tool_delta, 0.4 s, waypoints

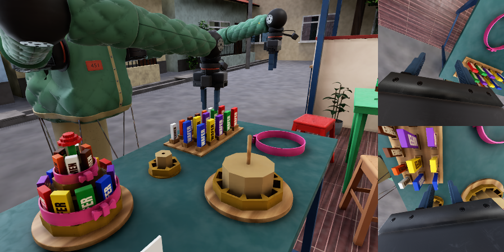R 68 220 804, -1 100 -1, 89 0 -45, 35. L 396 127 1140, 0 100 0, -49 0 -87, 74. Base. Camera 391, -1 34 94, 100 4 0

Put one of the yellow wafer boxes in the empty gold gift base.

R542491529500500520500 L500501499 B500500500
